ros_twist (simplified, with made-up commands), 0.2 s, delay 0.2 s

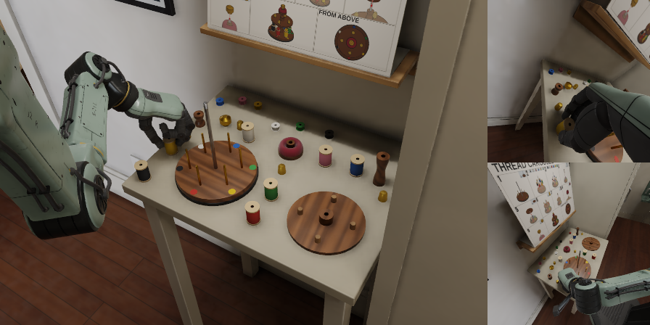R 452 341 39, 0 1 -100, 92 -38 0, 22, tips 20 35 148, 31 75 150, 8 77 150, -13 49 75. Camera 41 -454 800, 44 56 -70, 73 -67 -8

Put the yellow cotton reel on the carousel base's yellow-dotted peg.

twist: {linear: {x: -0.004, y: -0.011, z: 0.065}, angular: {x: 0.00, y: 0.00, z: 0.00}}
gripper: {position: 0.007}
thumb: {thumb_x: -0.004, thumb_y: 0.005, thumb_z: -0.004}
index: {index_x: 0.000, index_y: 0.000, index_z: 0.000}
middle: {middle_x: 0.000, middle_y: 0.000, middle_z: 0.000}
ring: {ring_x: 0.000, ring_y: 0.005, ring_z: -0.004}
